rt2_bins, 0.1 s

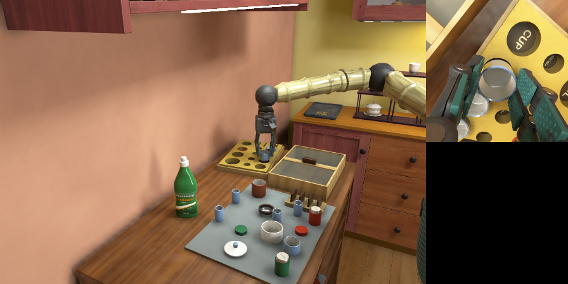R 776 -257 831, -1 0 -100, 87 50 -1, 42. Camera 224 939 1408, 52 -77 -38, -83 -55 -2

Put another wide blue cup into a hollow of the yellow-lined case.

0 128 128 126 128 128 128 171
